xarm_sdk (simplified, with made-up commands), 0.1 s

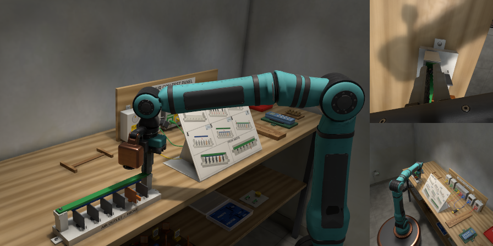R 496 422 94, -1 0 -100, -90 -44 0, 8. Base. Camera -306 1039 649, 67 -65 -36, -67 -74 6
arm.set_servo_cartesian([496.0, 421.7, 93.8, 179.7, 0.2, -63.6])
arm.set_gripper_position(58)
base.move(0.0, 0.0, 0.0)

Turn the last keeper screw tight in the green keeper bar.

arm.set_servo_cartesian([496.3, 421.7, 94.3, 179.7, 0.2, -95.1])
arm.set_gripper_position(0)
base.move(0.0, -0.1, 0.0)
